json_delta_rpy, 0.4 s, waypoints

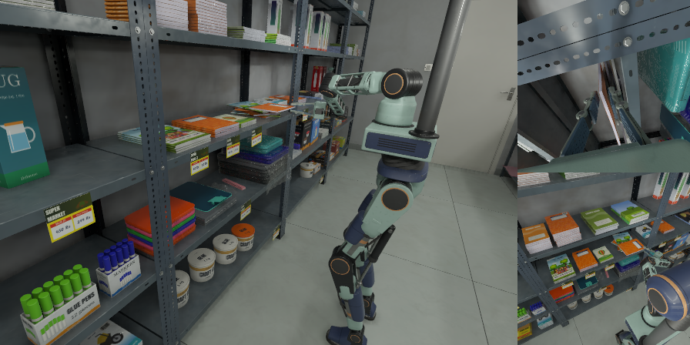R 613 -403 991, 96 30 2, 1 0 -100, 24. Base. Camera -66 1200 1263, 45 -81 -38, -86 -51 5

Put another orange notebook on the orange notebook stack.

{"arm": {"position": {"x": -31.5, "y": 28.9, "z": 24.1}, "rotation": {"roll": -0.7, "pitch": 1.9, "yaw": -10.7}}, "base": {"forward": 0.1, "left": -0.2, "turn_left": 0.0}}
